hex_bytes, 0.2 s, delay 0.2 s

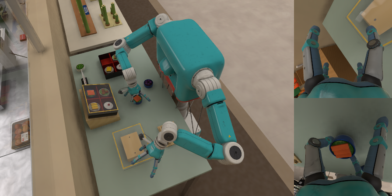R -100 1074 773, 14 98 -11, 39 5 92, 61, tips 0 -38 123, 89 0 114, 0 36 123, -91 0 113. L -34 953 312, -49 81 -33, -37 16 92, 126, tips 0 73 123, 73 0 123, 0 -73 123, -73 0 123. Base. Camera 1107, -3 81 58, 100 3 0

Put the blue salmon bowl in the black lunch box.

7FD81A6577F27FA7BCA2E8008008007EF800808800800800811800808800800800800800800000800800800800800800800800800800800800800800800
